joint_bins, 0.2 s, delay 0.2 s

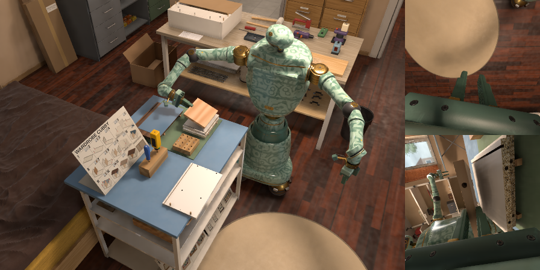R joints 79 80 -103 66 -48 111 -71, 398 -446 126, 5 95 -32, -1 -32 -95, 15. L joints 89 52 -81 44 117 -103 97, 576 544 107, 0 1 -100, -96 29 1, 22. Torso joints 270. Base. Camera 1967 382 1562, -65 -31 -69, -43 90 0

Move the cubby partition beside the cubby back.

120 148 127 142 162 93 144 0 128 128 128 127 128 128 128 52 128 128 128 128
